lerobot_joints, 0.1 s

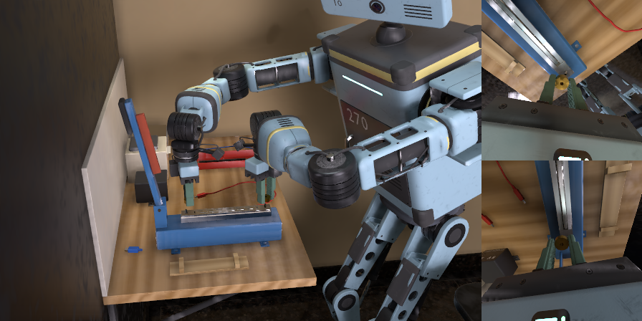R joints 97 23 -88 75 -99 86 -119, 563 -134 124, 0 0 -100, 16 99 0, 26. L joints 93 4 -89 99 -105 92 24, 369 -61 125, 0 0 -100, -94 -34 0, 24. Torso joints 473. Base. Camera 875 1023 811, -33 -84 -44, -93 38 -1
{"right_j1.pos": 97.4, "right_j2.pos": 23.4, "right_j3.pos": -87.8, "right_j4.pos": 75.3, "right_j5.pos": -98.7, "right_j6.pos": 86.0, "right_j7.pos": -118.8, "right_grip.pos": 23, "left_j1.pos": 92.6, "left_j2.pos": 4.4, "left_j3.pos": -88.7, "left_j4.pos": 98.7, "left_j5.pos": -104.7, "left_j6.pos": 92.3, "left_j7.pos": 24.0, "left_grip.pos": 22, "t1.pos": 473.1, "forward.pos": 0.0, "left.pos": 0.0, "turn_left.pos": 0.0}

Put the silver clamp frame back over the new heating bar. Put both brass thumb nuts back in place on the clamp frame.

{"right_j1.pos": 97.9, "right_j2.pos": 22.4, "right_j3.pos": -88.4, "right_j4.pos": 73.6, "right_j5.pos": -98.1, "right_j6.pos": 85.5, "right_j7.pos": -137.9, "right_grip.pos": 0, "left_j1.pos": 91.9, "left_j2.pos": 3.5, "left_j3.pos": -88.2, "left_j4.pos": 98.1, "left_j5.pos": -105.4, "left_j6.pos": 93.0, "left_j7.pos": 32.6, "left_grip.pos": 0, "t1.pos": 473.2, "forward.pos": -0.1, "left.pos": -0.2, "turn_left.pos": 0.0}
